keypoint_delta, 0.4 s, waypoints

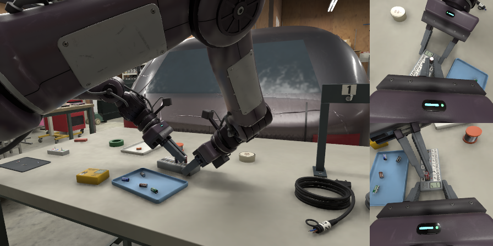R 15 256 645, -59 67 45, 60 0 80, 55. L -17 225 653, 68 72 -15, -21 -1 -98, 9. Camera 275, -1 19 98, 100 3 0

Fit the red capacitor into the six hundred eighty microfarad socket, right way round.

R500501500506500508494501492 L500510500501501509497500491
